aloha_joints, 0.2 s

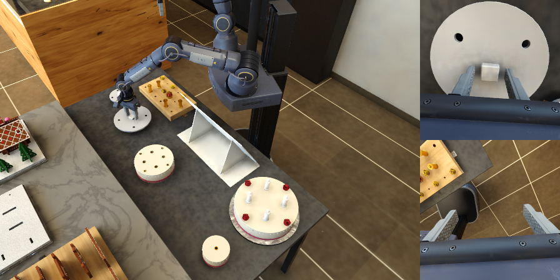R joints 23 5 1 93 -19 74 -18, 376 -424 392, 0 0 -100, 0 -100 0, 110. L joints -22 86 -27 47 10 54 58, 625 41 49, 0 0 -100, 73 -69 0, 50. Torso joints 587. Base. Camera 499 1327 1235, -15 -65 -75, -97 23 0
[-0.379, 1.498, -0.479, 0.824, 0.180, 0.950, 1.013, 0.45, 0.409, 0.090, 0.018, 1.631, -0.337, 1.298, -0.320, 1.00, 0.587, 0.000, 0.000, 0.000]

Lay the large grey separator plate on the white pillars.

[-0.377, 1.503, -0.479, 0.819, 0.180, 0.951, 1.010, 0.45, 0.409, 0.090, 0.018, 1.631, -0.337, 1.298, -0.320, 1.00, 0.587, 0.000, 0.000, 0.000]
